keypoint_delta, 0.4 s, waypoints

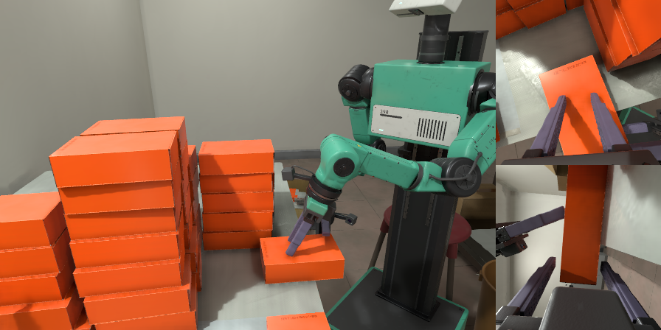R 171 495 692, -16 -1 -99, 0 100 -1, 74. L 85 456 653, -40 91 8, 20 0 98, 40. Camera 522, -1 37 93, 100 4 0

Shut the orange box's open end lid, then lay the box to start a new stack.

R497500500501526500500476501 L501504499501501501501502501
